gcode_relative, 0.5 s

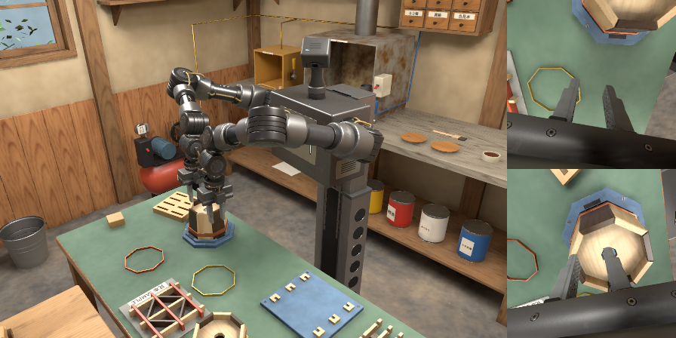R 493 -133 159, 1 0 -100, -100 0 -1, 33. L 494 31 159, 1 0 -100, -100 1 -1, 32. Base. Camera 973 1084 920, -46 -77 -45, -85 53 -3

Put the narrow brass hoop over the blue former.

T1 G91 G1 X24.6 Y129.2 Z-6.4 A0.3 B0.4 C-20.4 S32.7
T2 G91 G1 X76.5 Y115.7 Z-4.9 A0.1 B0.4 C-19.2 S32.5
